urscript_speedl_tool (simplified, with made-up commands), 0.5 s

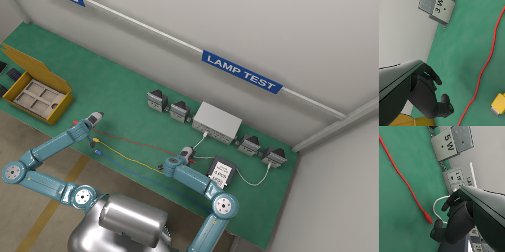R 91 1248 289, 41 90 -13, 31 -1 95, 13, tips 18 27 106, 18 67 108, 6 43 74. L -421 1228 481, -36 90 24, -57 0 -82, 15, tips 17 -26 107, 17 -68 108, 6 -43 74. Base. Camera 1289, 6 93 35, 100 -6 0

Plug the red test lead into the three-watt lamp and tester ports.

right: speedl(in_tool([0.000, 0.000, 0.000, 0.00, 0.00, 0.00]), a=5)
right: rq_move(221)
right: set_thumb([0.000, 0.000, 0.000])
right: set_index([0.000, 0.000, 0.000])
right: set_middle([0.000, 0.000, 0.000])
left: speedl(in_tool([-0.137, 0.085, 0.101, -0.18, -0.01, -0.40]), a=5)
left: rq_move(215)
left: set_thumb([0.000, 0.000, 0.000])
left: set_index([0.000, 0.000, 0.000])
left: set_middle([0.000, 0.000, 0.000])
set_base([0.000, 0.000, 0.000])
